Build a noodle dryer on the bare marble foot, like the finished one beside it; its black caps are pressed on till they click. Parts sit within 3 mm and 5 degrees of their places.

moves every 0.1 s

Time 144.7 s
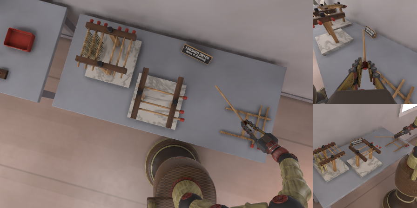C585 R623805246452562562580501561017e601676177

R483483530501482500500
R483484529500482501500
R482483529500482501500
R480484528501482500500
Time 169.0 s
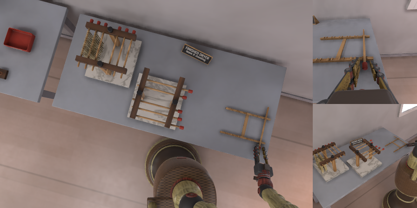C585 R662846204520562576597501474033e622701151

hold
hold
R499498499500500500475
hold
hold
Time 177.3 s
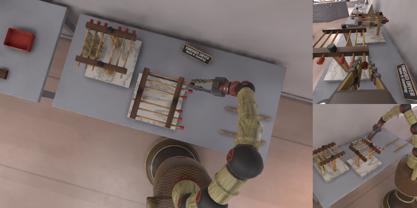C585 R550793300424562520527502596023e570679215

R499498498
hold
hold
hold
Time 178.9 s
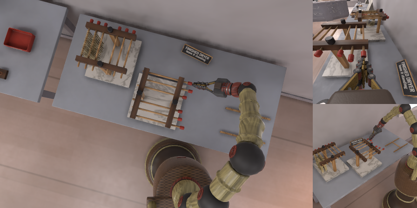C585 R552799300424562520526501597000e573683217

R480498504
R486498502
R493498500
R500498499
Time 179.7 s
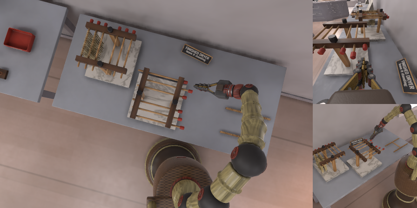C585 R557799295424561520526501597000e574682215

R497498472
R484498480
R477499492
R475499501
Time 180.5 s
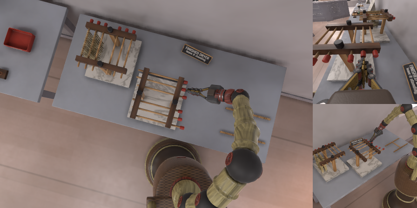C585 R545799291424562520526501597000e568678212

R508498494
R515498489
R510499477
R499499469
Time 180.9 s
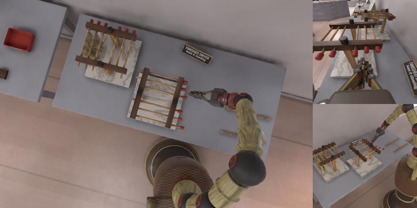C585 R549799284424561520526501597000e570677209

R487499475
R481498489
R482499499
R488499502
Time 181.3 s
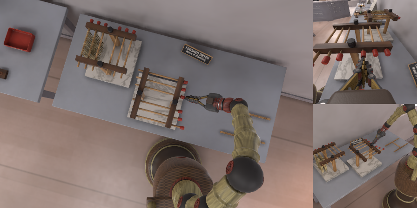C585 R543799280424562520526501597000e567674206

hold
R498498499
hold
hold
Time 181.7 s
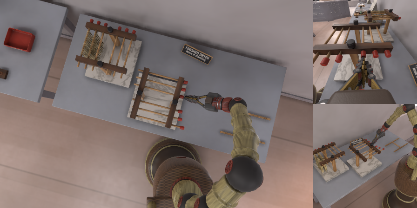C585 R542799281424562520526501597000e567674206

R508498493
R514498484
R509498470
R495499458
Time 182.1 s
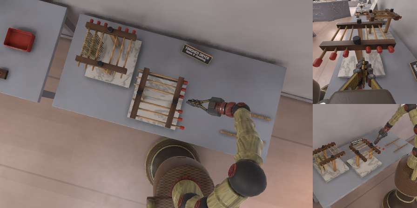C585 R545799272424561520526501596000e568672203

R486499455
R482498462
R482499480
R483499495
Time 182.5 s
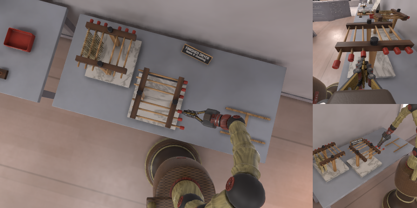C585 R539798260424562521527500596000e565668195

R489499502
hold
R509498496
R518498490
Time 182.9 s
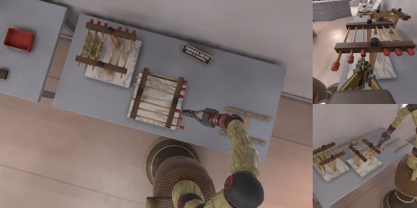C585 R539798260424562520526501597000e564667195

R516499480
R506499471
R492499473
R483498483
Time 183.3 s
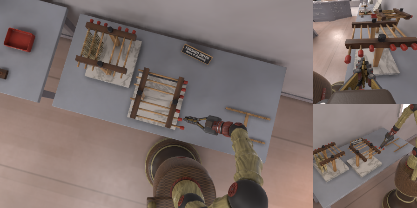C585 R540798250424561520526501596000e566666190

R479499495
R482499502
R488499502
R496498500
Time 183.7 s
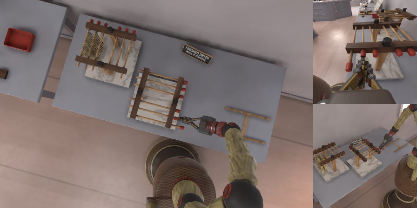C585 R534799251424562520526501597000e562665190

R508498496
R520498493
R529499488
R530499482
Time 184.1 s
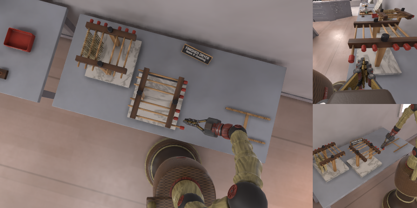C585 R542798247424561520526501597000e565665189

R516499473
R498499468
R482499478
R476499493
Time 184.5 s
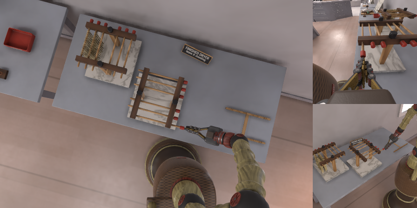C585 R541798238424561521526500596000e566663184

R474499504
R476499506
R480498504
R486498501
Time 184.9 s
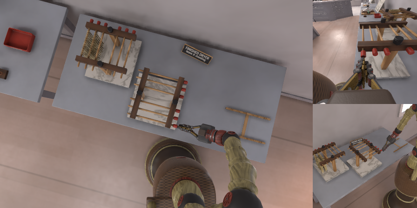C585 R532798240424562520526501597000e561663184

hold
R501498499
R510498497
R516499496
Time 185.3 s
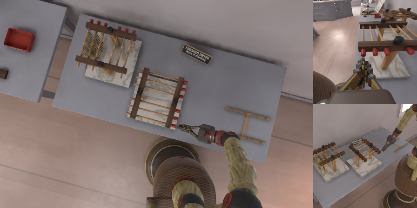C585 R534798240424562520526501597000e561663184

R512499496
hold
hold
R499499499
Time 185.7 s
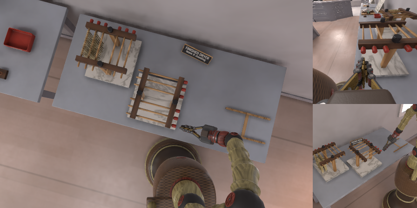C585 R536798239424561520526501597000e563663184

R500499501
R504498514
R507498529
R509498541
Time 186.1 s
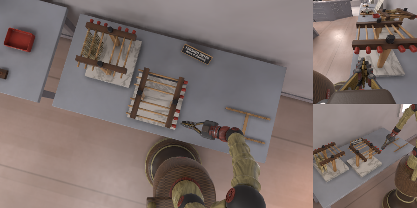C585 R538798247424562520526501597000e564664187

R509499545
R510498546
R510497545
R510497545
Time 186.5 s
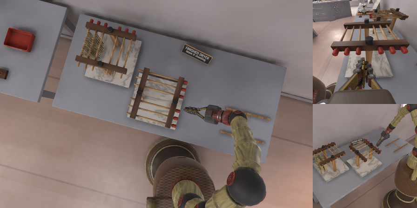C585 R542798267424562519525502597000e566669198

R510498545
R510498546
R510497546501500500500
R509497545
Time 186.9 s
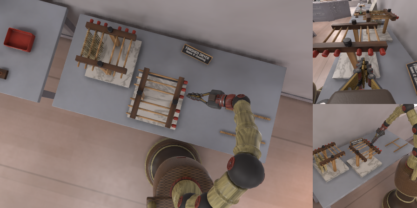C585 R546798286423562519525501597000e569675209

R509498544
R507498536
R505498525
R502497512
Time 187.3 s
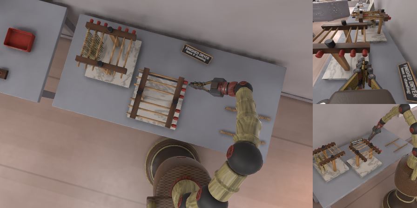C585 R549798300423562519525501597000e571682217

hold
hold
R499499498
hold
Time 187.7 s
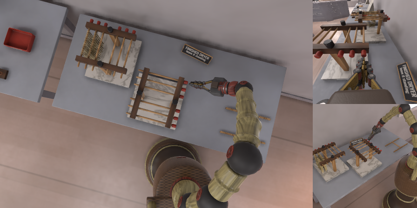C585 R549798300424562519525501597000e571682217

hold
hold
R499499499
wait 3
R496499499
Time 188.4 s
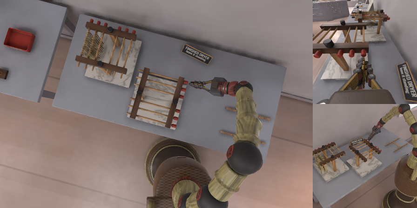C585 R549798300424562519525501597000e571682217

R494500500500501500500
R493500500
R495499500
R500498496
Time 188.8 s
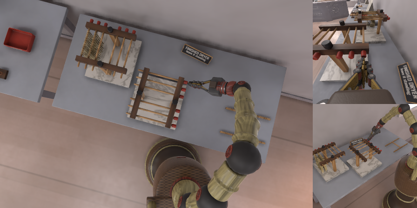C585 R547799301424561520526501596000e570682217

R503498491
R500498479
R495498470
R490498475
